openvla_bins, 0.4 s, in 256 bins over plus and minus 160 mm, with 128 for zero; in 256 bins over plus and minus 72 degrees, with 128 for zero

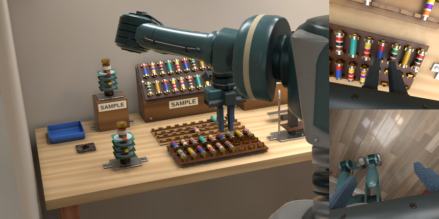R 777 -79 1133, 7 94 34, 87 11 -48, 110. L 175 49 1567, 7 94 33, 96 -15 23, 17. Base. Camera 648, -7 -94 -34

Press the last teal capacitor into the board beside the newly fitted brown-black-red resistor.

128 128 128 128 128 128 255 121 100 202 128 129 128 39 128 128 128
